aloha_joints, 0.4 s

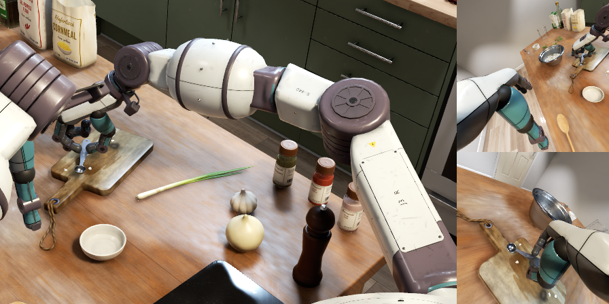R joints -35 144 58 58 129 -47 -31, 1003 -304 39, 5 -5 -100, 78 63 0, 0, tips 24 42 133, 27 70 135, 9 55 81. L joints 149 36 -78 106 80 -97 67, 719 53 293, 0 0 -100, -100 0 0, 119, tips 22 14 152, 30 -130 154, 6 -130 154. Torso joints 286. Camera 46 421 904, 50 -64 -58, -74 -67 10
[2.596, 0.633, -1.355, 1.842, 1.399, -1.688, 1.178, 1.00, 0.022, 0.014, 0.152, 0.030, -0.130, 0.154, 0.006, -0.130, 0.154, -0.604, 2.508, 1.012, 1.018, 2.251, -0.817, -0.549, 0.00, 0.024, 0.042, 0.133, 0.027, 0.070, 0.135, 0.009, 0.055, 0.081, 0.286]

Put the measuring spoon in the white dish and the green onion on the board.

[2.596, 0.634, -1.355, 1.843, 1.398, -1.688, 1.177, 1.00, 0.022, 0.014, 0.152, 0.030, -0.130, 0.154, 0.006, -0.130, 0.154, -0.393, 2.437, 0.873, 1.376, 2.033, -0.685, -0.308, 0.00, 0.024, 0.045, 0.132, 0.028, 0.068, 0.134, 0.009, 0.055, 0.081, 0.286]
